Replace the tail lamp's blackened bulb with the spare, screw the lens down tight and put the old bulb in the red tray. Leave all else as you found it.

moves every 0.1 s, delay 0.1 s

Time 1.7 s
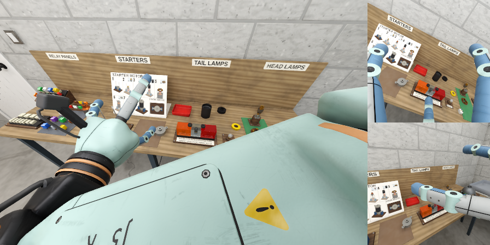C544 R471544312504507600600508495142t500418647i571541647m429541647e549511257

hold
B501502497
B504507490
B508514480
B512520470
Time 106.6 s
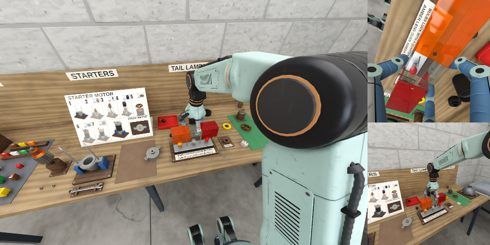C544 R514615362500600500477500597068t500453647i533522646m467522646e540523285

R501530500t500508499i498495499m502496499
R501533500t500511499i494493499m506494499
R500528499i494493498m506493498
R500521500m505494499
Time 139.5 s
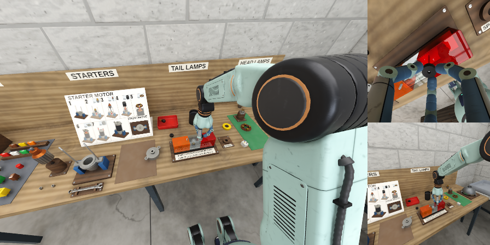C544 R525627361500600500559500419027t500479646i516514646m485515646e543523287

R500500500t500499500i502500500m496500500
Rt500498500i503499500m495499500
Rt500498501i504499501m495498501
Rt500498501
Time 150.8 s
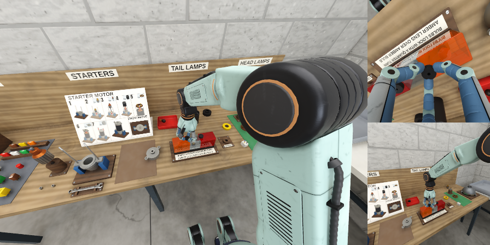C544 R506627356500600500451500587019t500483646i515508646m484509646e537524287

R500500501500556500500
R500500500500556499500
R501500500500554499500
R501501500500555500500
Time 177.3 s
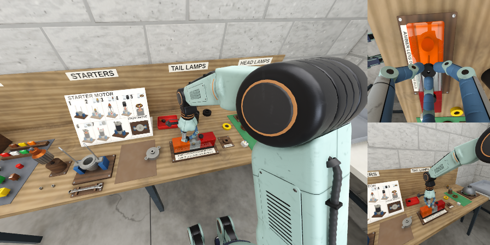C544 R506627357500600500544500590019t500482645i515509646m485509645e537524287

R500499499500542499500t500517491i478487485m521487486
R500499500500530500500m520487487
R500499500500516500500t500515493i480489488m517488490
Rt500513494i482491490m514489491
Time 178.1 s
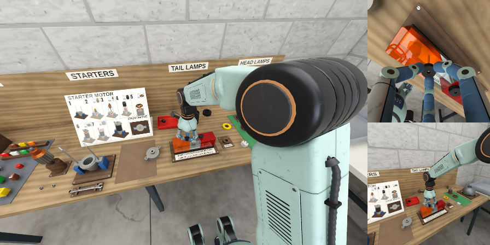C544 R506627357500600500591500542019t500483646i515509645m485509645e537524287

R500499500500523500500
R500499500500537500500m519485487
R500499500500548500500t500515492i480490488m515486489
R500499500500552499500t500517491i478490486m516485488
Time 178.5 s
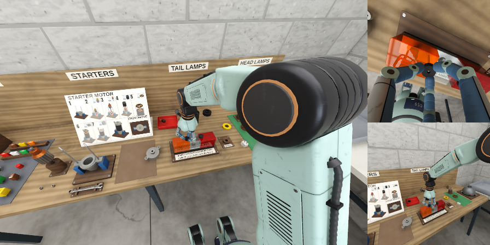C544 R506627356500600500600500492019t500483646i516508645m487510645e537524287

R500499500500551499500i476490485m517484487
R500499501500542500500m516482487
R500499501500530500500i474493485m515480487
R500499501500517500500m513479487
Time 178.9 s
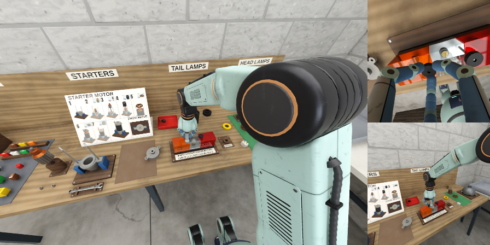C544 R506627357500600500577500436019t500483646i517505645m489513645e537524287

R500499500500506500500i473495485m513478487
Rm512477487
hold
Rt500513493i481493490m512484490
Rt500505498i492499497m504494498
Rt500499500i501501500m499500500
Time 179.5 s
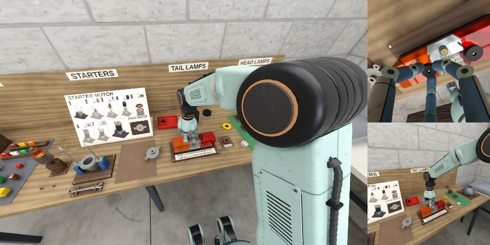C544 R506627356500600500574500432019t500482646i518505645m489513645e537524287

Rt500497500i502502500m497501500
Rt500496500i503503500m496501500
hold
Rt500498500m498501500
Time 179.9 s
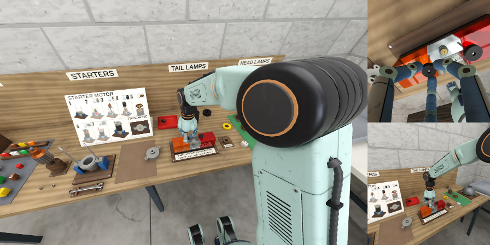C544 R506627356500600500573500432026t500479646i520507646m486515645e537524287

R500500500t500498500i501502500m497500500
R500498500t500493500i504505500m492501501
R500490500t500490501i507507501m488502502
R500480500501499500500t500494501i505506501m491501501
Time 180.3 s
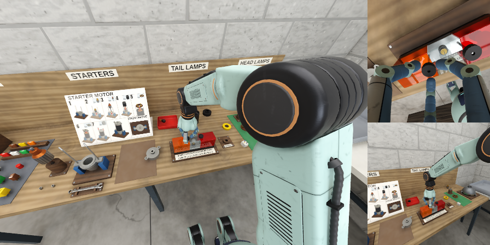C544 R506626356500600500573500432035t500474646i523511646m481515646e537524287

R501469496504495501500t500485501i513509501m485506501
R502461492509490503500t500476500i521513500m478511500
R504464487513485504500t500466500i529518500m470516500
R504470484516482504500t500463500i533520500m466519500
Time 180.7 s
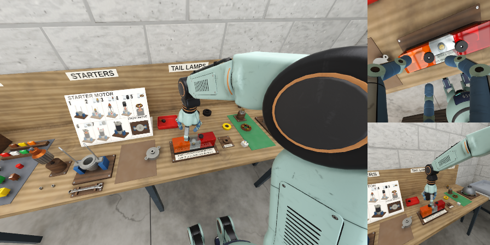C544 R506612354496599510580509440076t500453647i540522647m461523647e541519278

R504474484517481503500t500473500i527516499m473515499
R504474484518481503500
R504474484519481502500t500494499
R504474484520481500500
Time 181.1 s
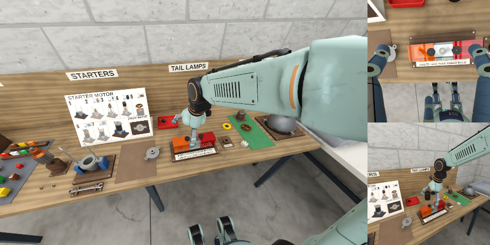C544 R508599347484592536593526474142t500420647i571541646m430540647e552510252

R504475483520482498500
R504476484519484498500
R503479487517486498500
R503483490514489497500
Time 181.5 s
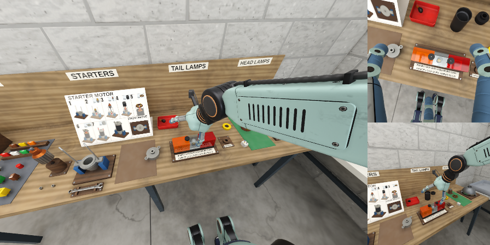C544 R509588341475579556596526506142t500418647i571541646m430541647e561510233

R501491494508494498500
hold
hold
hold
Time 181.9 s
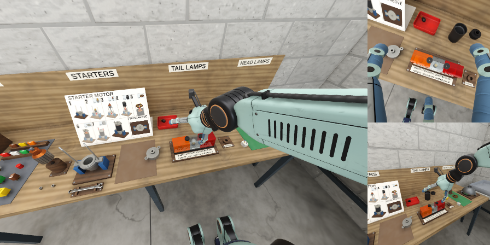C544 R510585339473575560596524513142t500418647i571541646m430541647e564510229

hold
hold
hold
hold
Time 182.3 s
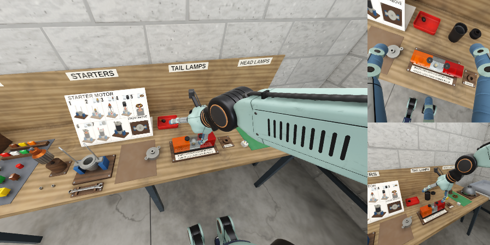C544 R510586340473575560596524513142t500418647i571541646m430541647e564510229

hold
hold
hold
hold
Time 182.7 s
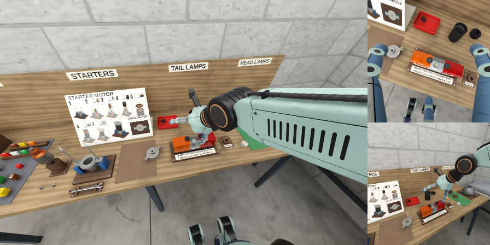C544 R510586340473575560596524513142t500418647i571541646m430541647e564510229

done
